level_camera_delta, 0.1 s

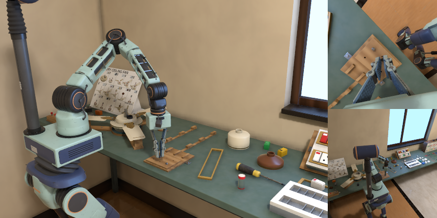R -38 627 1291, 0 100 0, -95 0 -31, 9. Base. Camera 689, -1 31 95, 100 3 0

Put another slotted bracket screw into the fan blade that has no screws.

R499495502500500501498
